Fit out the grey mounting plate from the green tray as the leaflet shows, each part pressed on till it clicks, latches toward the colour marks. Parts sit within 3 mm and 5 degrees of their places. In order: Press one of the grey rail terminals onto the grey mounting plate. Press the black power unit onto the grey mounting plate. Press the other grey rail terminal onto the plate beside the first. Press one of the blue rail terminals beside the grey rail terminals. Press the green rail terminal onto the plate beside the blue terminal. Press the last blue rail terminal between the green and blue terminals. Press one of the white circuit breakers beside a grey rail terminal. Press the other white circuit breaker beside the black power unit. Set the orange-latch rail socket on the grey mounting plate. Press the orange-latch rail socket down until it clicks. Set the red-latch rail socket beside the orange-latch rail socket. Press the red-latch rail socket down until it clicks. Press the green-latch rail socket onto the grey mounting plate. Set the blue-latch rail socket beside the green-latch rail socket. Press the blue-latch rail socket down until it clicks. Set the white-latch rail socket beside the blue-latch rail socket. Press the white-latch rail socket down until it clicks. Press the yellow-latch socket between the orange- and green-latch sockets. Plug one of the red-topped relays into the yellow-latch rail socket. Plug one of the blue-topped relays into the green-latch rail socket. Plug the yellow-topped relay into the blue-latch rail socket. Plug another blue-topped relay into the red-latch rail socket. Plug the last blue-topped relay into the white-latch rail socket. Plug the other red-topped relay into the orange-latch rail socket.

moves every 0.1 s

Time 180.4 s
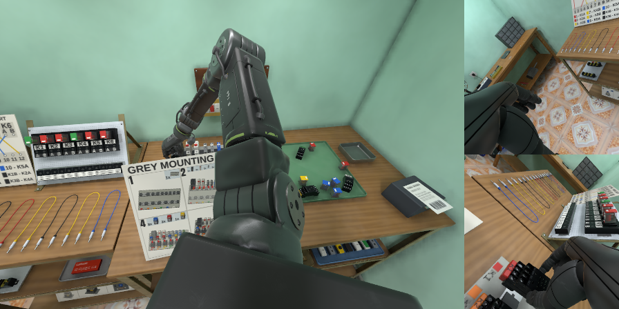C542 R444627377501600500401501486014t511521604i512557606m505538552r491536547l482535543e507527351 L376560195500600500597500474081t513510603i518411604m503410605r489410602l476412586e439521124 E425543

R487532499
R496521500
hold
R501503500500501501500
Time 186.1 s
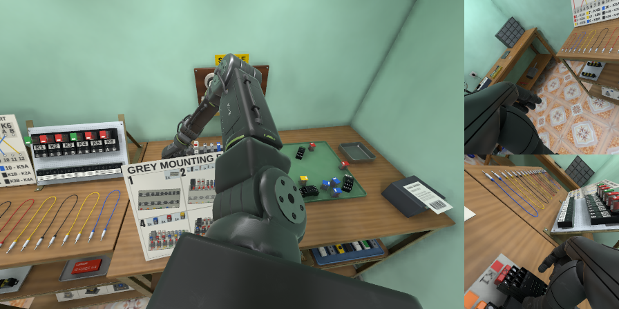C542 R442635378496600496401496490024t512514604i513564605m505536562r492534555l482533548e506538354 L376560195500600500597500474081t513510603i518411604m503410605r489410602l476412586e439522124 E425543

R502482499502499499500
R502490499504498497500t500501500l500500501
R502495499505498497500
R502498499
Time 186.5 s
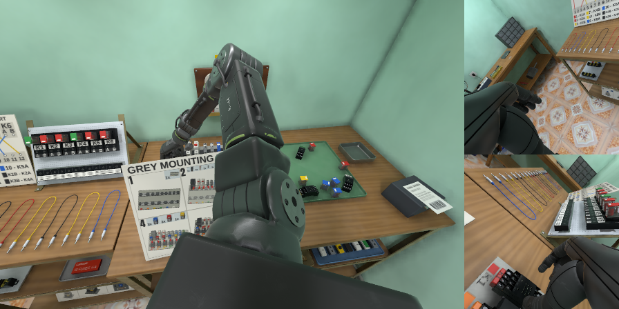C542 R442631378498600499401498488023t512515604i513564605m505536562r492534556l482533550e506533353 L376560195500600500597500474081t513510603i518411604m503410605r489410602l476412586e439522124 E425543

hold
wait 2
Rt500501500i500499500
Rt500505500i500496500
hold
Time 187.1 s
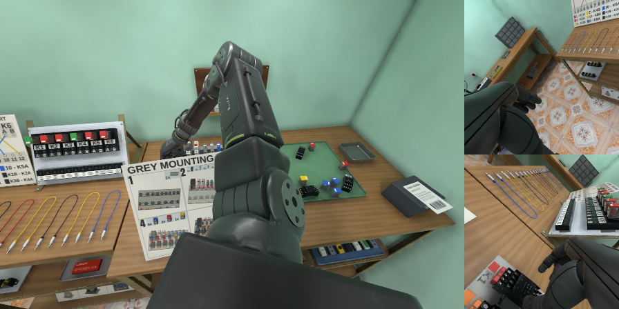C542 R442631378499600501401499488021t513516604i513562605m505536562r492534556l482533550e506533353 L376560195500600500597500474081t513510603i518411604m503410605r489410602l476412586e439522124 E425543

Rt500504500i500496500
Rt500504500i500496500
Ri500496500
Rt500504500i500496500
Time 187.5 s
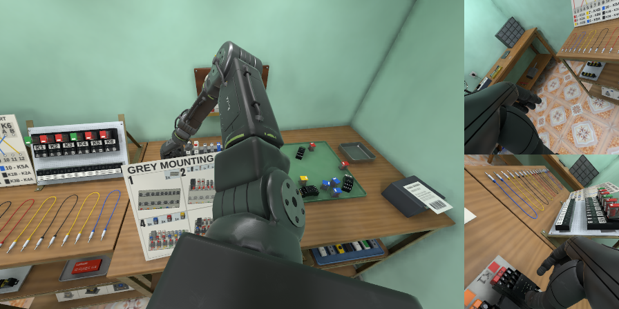C542 R442631378499600501401499488013t513521604i513557605m505536562r492534556l482533550e506533353 L376560195500600500597500474081t513510603i518411604m503410605r489410602l476412586e439522124 E425543

Rt500504500i500496500
Rt500504500i500496500
Rt500504500i500496500
Rt500504500i500495500
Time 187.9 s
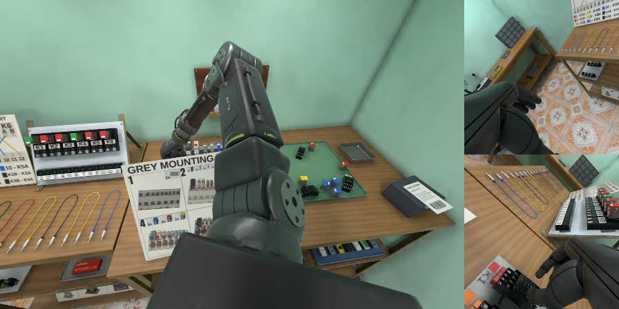C542 R442631378499600501401499488007t513526604i513553605m505536562r492534556l482533550e506533353 L376560195500600500597500474081t513510603i518411604m503410605r489410602l476412586e439522124 E425543

Rt500504500i500495500
Rt500504500i501495500
Rt500504500i501495500
Rt500504500i501495500
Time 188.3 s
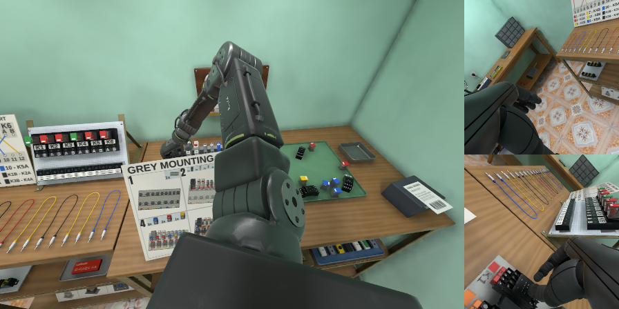C542 R442631378499600501401499488000t513530604i514547606m505536562r492534556l482533550e506533353 L376560195500600500597500474081t513510603i518411604m503410605r489410602l476412586e439522124 E425543

Rt500504500i501495500
Rt500504500i500496499
R501500499t500504500i500498499
R501502499t500505498i500494498r500500499
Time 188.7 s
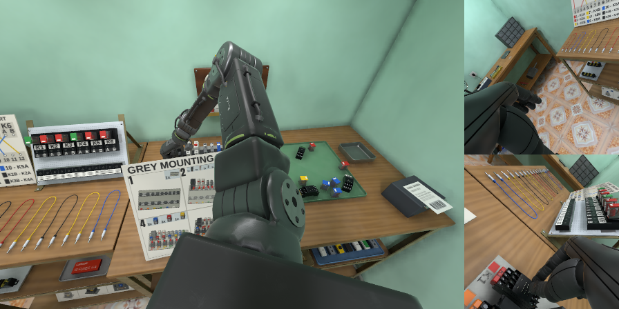C542 R442631378499600501401499488000t513533605i514542605m505536562r492534556l482533550e506533353 L376560195500600500597500474081t513510603i518411604m503410605r489410602l476412586e439522124 E425543

R502504500t500505498i500498499m500500498r500500498l501500499
R502505500t500505499m500500499
R502505500t501508498i501496498m500500498r500501498
R501506499t500505499i500499500l500500499
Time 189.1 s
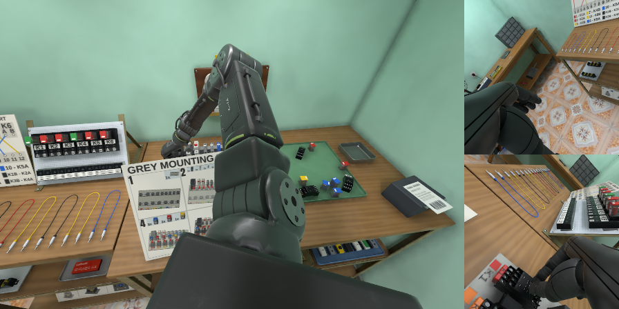C542 R443632378499600501401499488000t512532605i514541605m505536561r492534554l482533549e506534354 L376560195500600500597500474081t513510603i518411604m503410605r489410602l476412586e439522124 E425543

R501507499t500504499i500501500m500500501r500500501l500499500
R501507499
R500506499t501506498i501497499m500500501r500500501l500500501
R501507499t500504499i500499500
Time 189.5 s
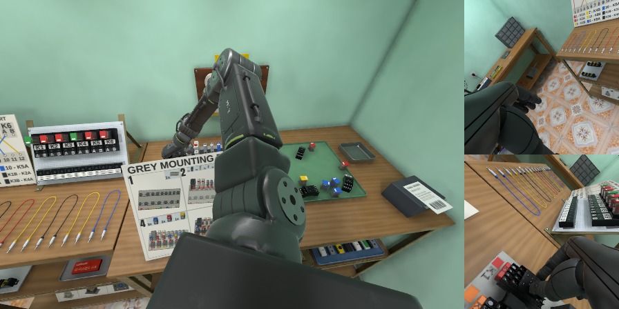C542 R443635378499600501401499488000t512533605i514542605m505536561r492534555l482533549e506536354 L376560195500600500597500474081t513510603i518411604m503410605r489410602l476412586e439522124 E425543

R500506499
R501507499t500506498i500498499
R501509500t501510497i501493497m500500499r500500499l500500499
R501511500t502512496i502490496m500500497r500500498l501500498
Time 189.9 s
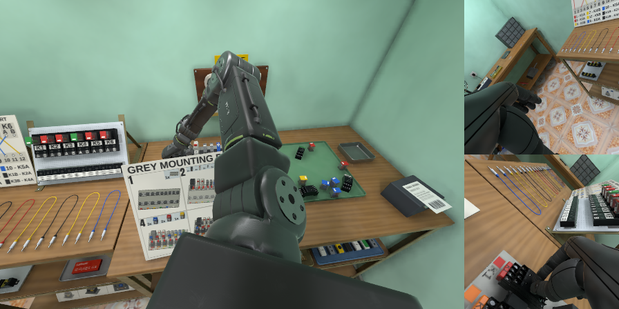C542 R442636379499600501401499488000t511534605i514543605m505536561r492534554l482533549e504538355 L376560195500600500597500474081t513510603i518411604m503410605r489410602l476412586e438522125 E425543

R501514500r500500498
R500501501i502492497m500500497r500500498l501500498
Rt503511496m500500497r500500498l500500498
Rt503509497r500500498
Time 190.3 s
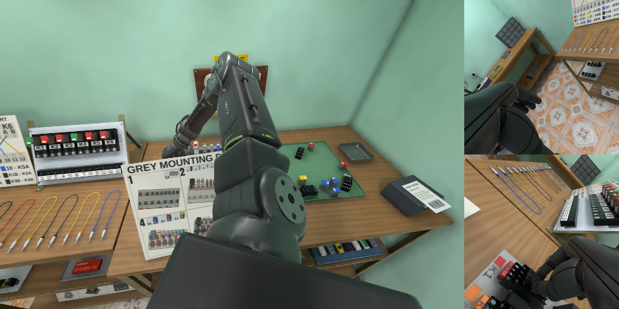C542 R442636379500600501401500488000t510535604i516542605m505536558r492534552l483533547e504538355 L376560195500600500597500474081t513510603i518411604m503410605r489410602l476412586e438522125 E425543

Rm500500497r500500498l500500498
Rt501510496i500493497r500500498
Rm500500498r500500498l500501498
R501498499t501507497i500494498l500500499
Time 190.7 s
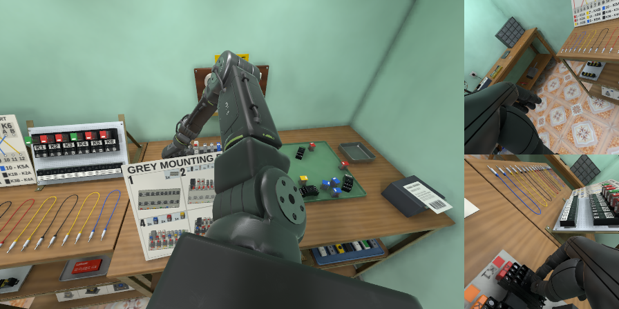C542 R442636379499600501401500488000t511535604i516542605m505537554r492534549l482533545e505537354 L376560195500600500597500474081t513510603i518411604m503410605r489410602l476412586e439522124 E425543

R501492499t501496499i499504500m500500502r500500501l500500501
R506487498500497500500t501481501i499519502m500500505r500500503l500499503
R517485495500491500500t501475500i499524501m500500505r500500503
R530486492500484500500i498522500m500500505r500500502
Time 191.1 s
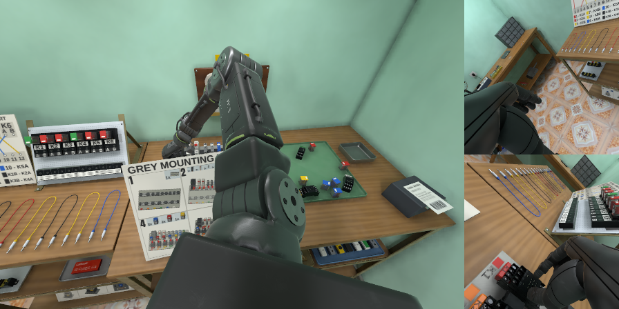C542 R444633378499600501401499485014t512521605i515557607m505536558r492534551l482533547e507535354 L376560195500600500597500474081t513510603i518411604m503410605r489410602l476412586e439522123 E425543

R544490490500476500500t500490500m500500504r500500502l500500501
R554494489500471500500t500497500i498504499l500500501
R562497488500466499500r500500502l500500501
R566498489500463499500t500501500r500500502l501500501
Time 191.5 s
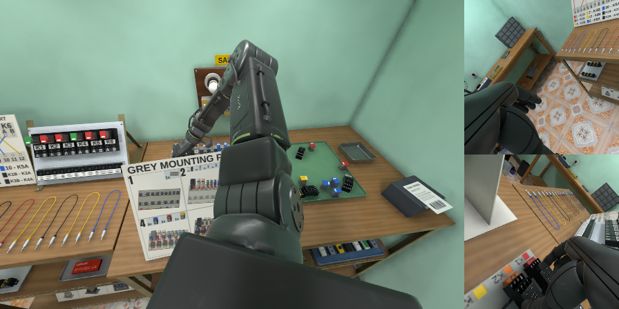C542 R459631375498600501409499458029t512510604i513568606m505536562r492534553l482533548e515532353 L376560195500600500597500474081t513510603i518411604m503410605r489410602l476412586e439522124 E425543

R569498490500462499500i500499500l501500501
R570499492500461499500l500500501
R570500495500461499500t501501500r500500501l500500501
R569500498500461498500l500500501
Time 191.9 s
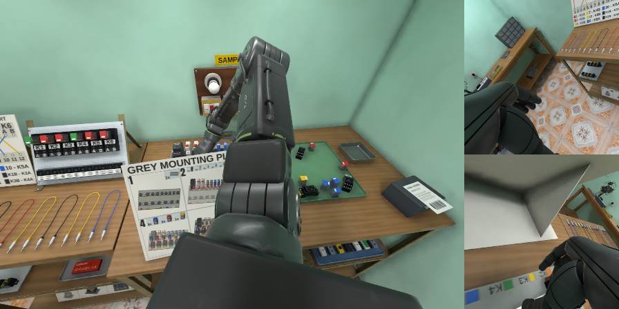C542 R480631372498600501435500424028t512511604i513567606m505536562r492534555l482533549e520530352 L376560195500600500597500474081t513510603i518411604m503410605r489410602l476412586e439522124 E425543

R569500502500461498500
R569501505500461498500
R569501509500461498500
R568501513500461498500e501507502
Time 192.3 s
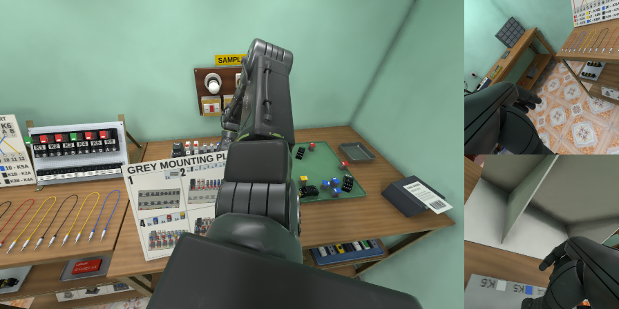C542 R502631374498600501473501404028t513512604i513567606m505536562r492534556l482533550e522531352 L376560195500600500597500474081t513510603i518411604m503410605r489410602l476412586e439522124 E425543

R568501517500461498500e500508502
R568501520500461499500e500510503
R568501524500461499500
R567501528501461499500
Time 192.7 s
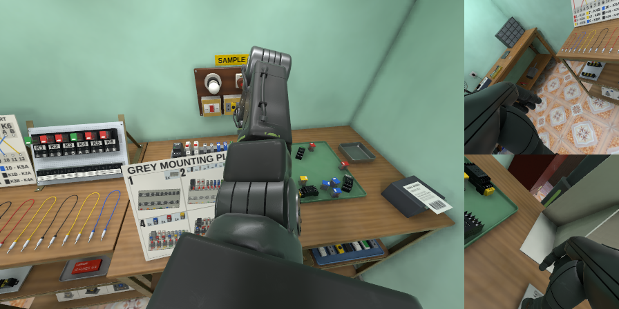C542 R523632380498600500515501401028t513512604i513567606m505536562r492534556l482533550e523534353 L376560195500600500597500474081t513510603i518411604m503410605r489410602l476412586e439522124 E425543

R566501531501461498500
R566501533501462498500
R565502535501462498500
R563501536501463499500
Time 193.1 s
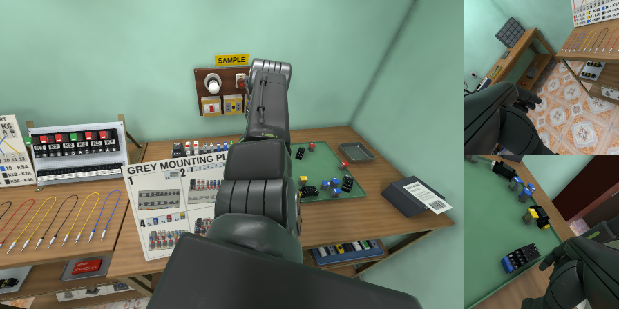C542 R544633390498600500554501416028t513512604i513567606m505536562r492534556l482533550e525540354 L376560195500600500597500474081t513510603i518411604m503410605r489410602l476412586e439522124 E425543

R558501534501466499500
R552501532502469499500
R546501529502472498500
R538500524502477498500
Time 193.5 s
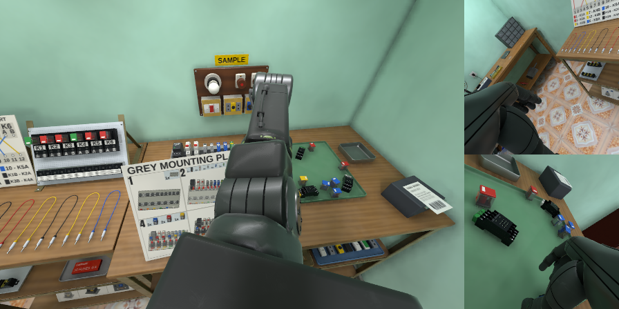C542 R561634401498600500580502440028t513512604i513567606m505536562r492534556l482533550e528547354 L376560195500600500597500474081t513510603i518411604m503410605r489410602l476412586e438522124 E425543

R526499516501485498500
hold
hold
hold
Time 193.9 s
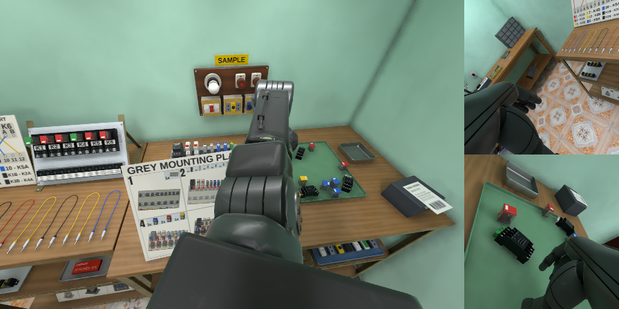C542 R567634405499600500587501451028t513512604i513567606m505536562r492534556l482533550e529550354 L376560195500600500597500474081t513510603i518411604m503410605r489410602l476412586e438522124 E425543

hold
hold
B493497500
B480491500
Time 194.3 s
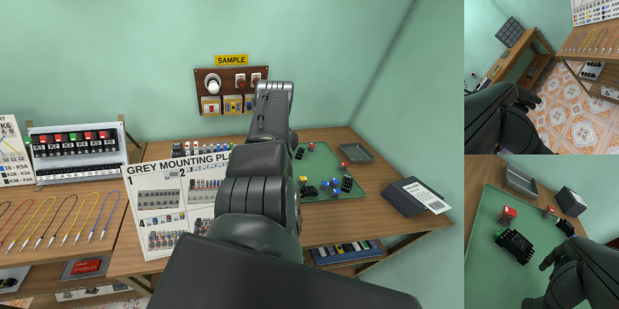C542 R568633405500600501587500451028t513512604i513567606m505536562r492534556l482533550e530550354 L377561195501600500597499474081t513510603i518411604m503410605r489410602l476412586e439522124 E425543

B466486500
B459483501
B461484501
B473488500
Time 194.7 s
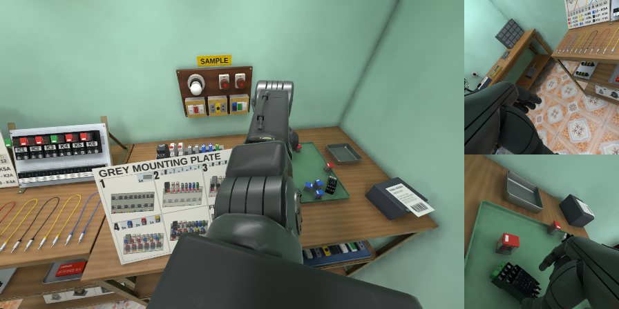C542 R567634405499600501587501451027t513512604i513567606m505536562r492534556l482533550e525550353 L376559195499600500597501474081t513510603i518411604m503410605r489410602l476412586e435522123 E425543

hold
hold
hold
hold
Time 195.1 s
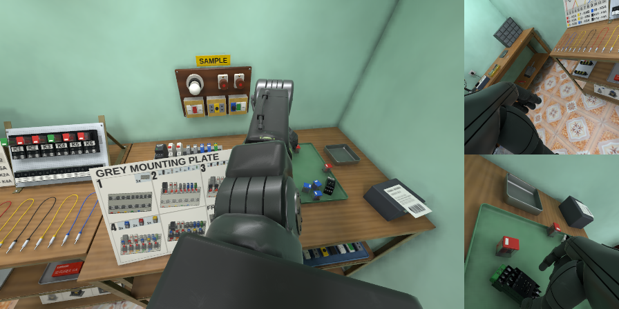C542 R568633405500600501587500451028t513512604i513567606m505536562r492534556l482533550e531549354 L376561195501600500597499474081t513510603i518411604m503410605r489410602l476412586e440522124 E425543

R505501499500500501500
hold
hold
hold
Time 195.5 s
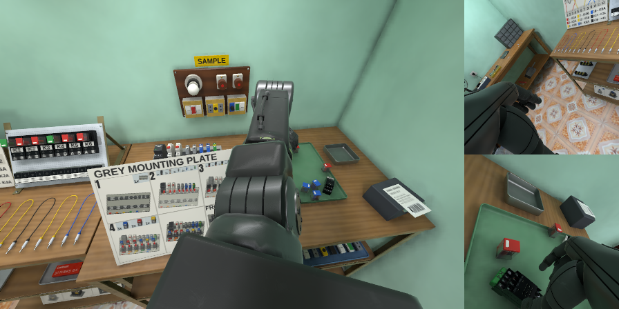C542 R567634405499600500587501451027t513512604i513567606m505536562r492534556l482533550e529550354 L376560195500600500597500474081t513510603i518411604m503410605r489410602l476412586e438522123 E425543

hold
hold
hold
hold
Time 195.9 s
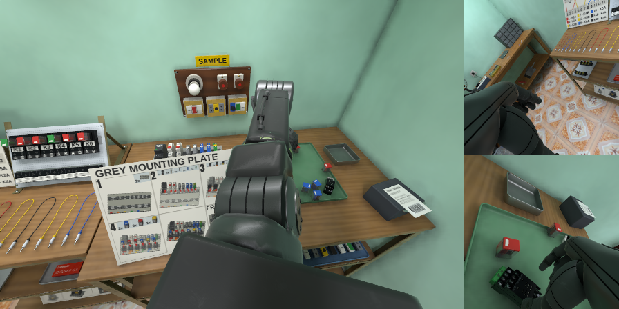C542 R567634405499600501587501451027t513512604i513567606m505536562r492534556l482533550e529550354 L376560195500600500597500474081t513510603i518411604m503410605r489410602l476412586e438522124 E425543

hold
R500505501 Le500504501
R499511502500499499500
R500516502
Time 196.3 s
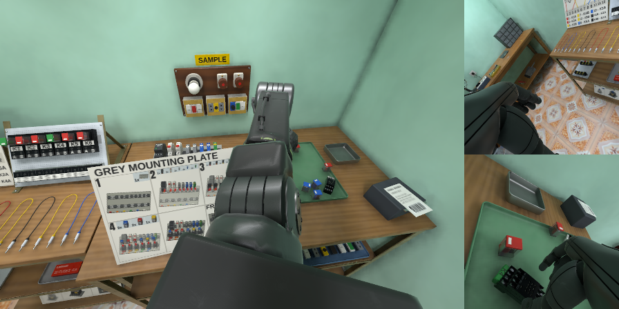C542 R567635406500600500587500451028t513512604i513567606m505536562r492534556l482533550e530551354 L376559195500600500597500474081t513510603i518411604m503410605r489410602l476412586e438521124 E425543

R500515501
R501513500500500500500
R501510499
hold
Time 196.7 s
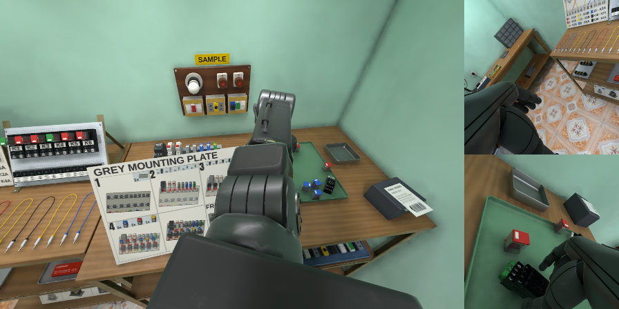C542 R567639406500600500587500452027t513512604i513567606m505536562r492534556l482533550e531557353 L376558195500600500597500474081t513510603i518411604m503410605r489410602l476412586e438521124 E425543

R500503499
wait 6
R500499499
hold
hold
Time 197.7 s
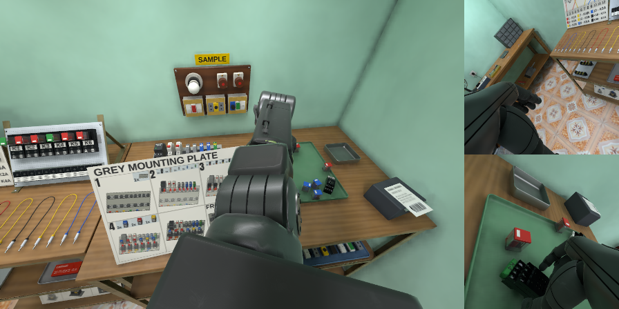C542 R567640406500600500587500452028t513512604i513567606m505536562r492534556l482533550e531558353 L376558195500600500597500474081t513510603i518411604m503410605r489410602l476412586e438521124 E425543

hold
Rt500503500i500497500
Rt500505500i500495500
Ri500495500
Rt500504500i500494500
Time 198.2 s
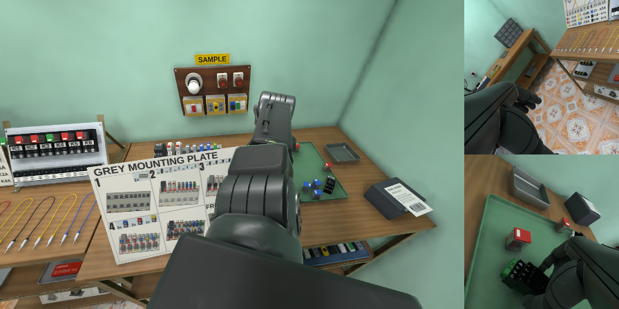C542 R567640406500600500587500452021t513516604i513562606m505536562r492534556l482533550e531558353 L376558195500600500597500474081t513510603i518411604m503410605r489410602l476412586e438521124 E425543

Rt500504500i500494500
Ri500494500
Rt500504500i500493500
Rt500501500i500497499
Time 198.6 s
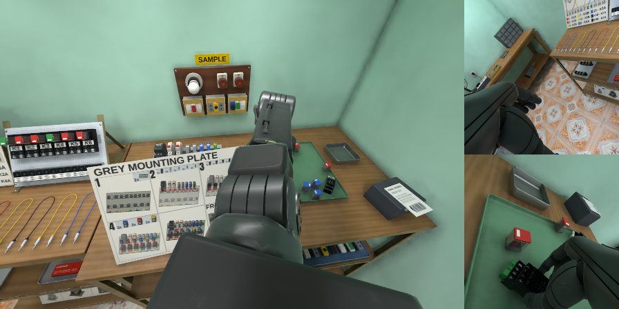C542 R567640406500600500587500452016t513518605i513557606m506536562r492534556l482533550e531558353 L376558195500600500597500474081t513510603i518411604m503410605r489410602l476412586e438521124 E425543

Rt501512497i502487496m500500499r500500499l500500499
Rt502523493i504477491m500500497r500500497l500500498
R501498499t503530489i505472488l501500498
R501492499m500500497l501501498
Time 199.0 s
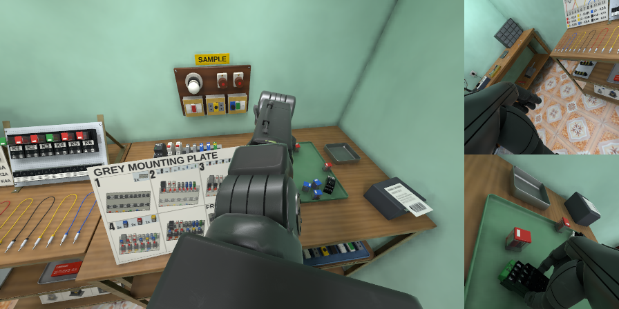C542 R567640406500600500587500452014t513520604i513556605m506536559r492534553l482533548e531558353 L376558195500600500597500474081t513510603i518411604m503410605r489410602l476412586e438521124 E425543

R500485498i504472487m500500497r500500498l501501498
R496478497501503501500r500500498
R489473495501508503500m500500497r500500498l500500498
R478475492503516505500
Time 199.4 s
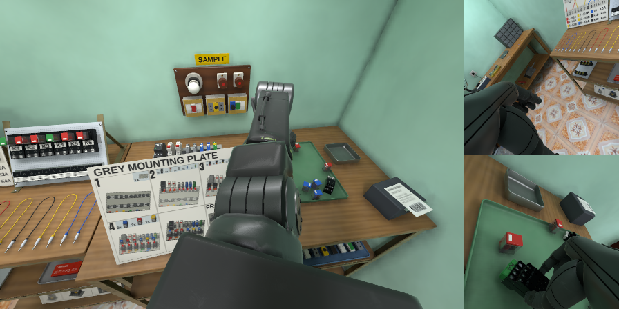C542 R565633405498600501585502448013t513520604i512556605m506536556r492534551l483534545e530551354 L376558195500600500597500474081t513510603i518411604m503410605r489410602l476412586e438521124 E425543

R467480490505523507500m500500497r500500498l500500498
R458486487507530509500
R452490485508534509500
R449493484509536509500m500501499r500501498l500501499
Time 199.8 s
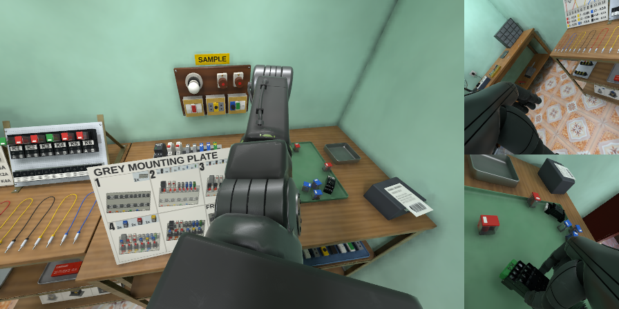C542 R552629402492599511564514424013t513520604i512556605m506536554r492534549l482534544e527542354 L376558195500600500597500474081t513510603i518411604m503410605r489410602l476412586e438521124 E425543

R447495483509537507500
R446497483509537506500
R444498483508538505500
R444498483507538504500t502529489r499501499
